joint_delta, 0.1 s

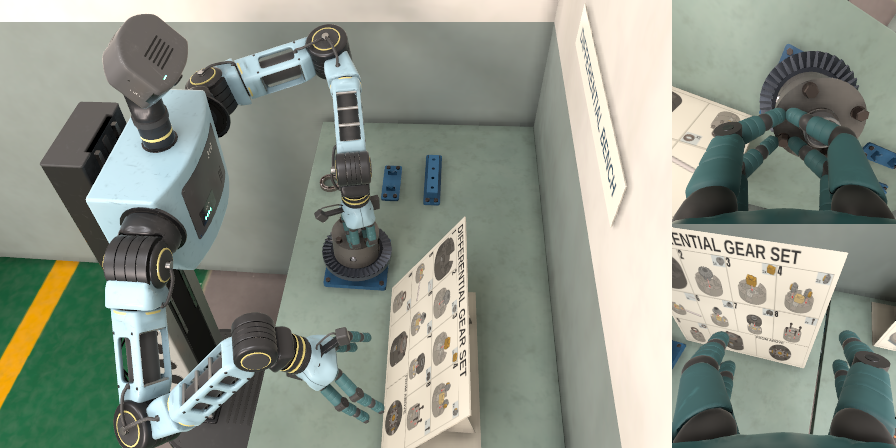R joints 1 44 25 133 -121 90 -86, 469 -340 260, 69 19 -70, 27 -96 0, 112, tips 18 -66 131, 19 65 131, -19 65 132, -19 -66 131. L joints 102 27 -108 109 -84 74 -167, 409 53 138, 0 -1 -100, -41 91 -1, 0, tips 19 9 129, 19 -6 128, -19 -13 131, -19 13 130. Torso joints 726. Base. Camera 576 -836 1223, -16 64 -75, 99 14 -8

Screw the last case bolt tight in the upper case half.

R499500501501500500500499t500500500i500500500m500500500r500500500 L501500503497506506482518t500508503i500489503m500495500r500505501 B500500500
